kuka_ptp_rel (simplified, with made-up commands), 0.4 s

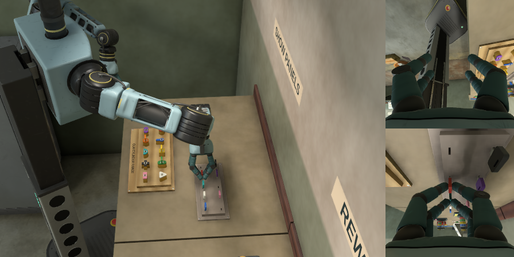R joints 74 49 -114 100 -111 85 -93, 363 -318 54, -22 -41 -88, 88 -47 0, 3, tips 18 -9 131, 19 10 131, -19 9 131, -19 -7 131. L joints 62 78 -97 136 -94 65 9, 230 188 134, -30 -31 -90, 72 -70 0, 64, tips 18 40 131, 19 -40 131, -19 -40 131, -19 40 131. Torso joints 851. Base. Camera -209 -1192 1255, 38 62 -68, 85 -53 -1

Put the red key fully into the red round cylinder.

R: PTP_REL {A1 0.40, A2 0.40, A3 0.12, A4 0.68, A5 0.15, A6 0.45, A7 0.05}
R: GRIP(0.0)
R: SET_thumb({thumb_x 0.6, thumb_y 15.1, thumb_z -8.7})
R: SET_index({index_x 0.0, index_y -22.6, index_z -14.0})
R: SET_middle({middle_x 0.0, middle_y -23.9, middle_z -13.5})
R: SET_ring({ring_x 0.0, ring_y 22.5, ring_z -14.4})
L: GRIP(64.7)
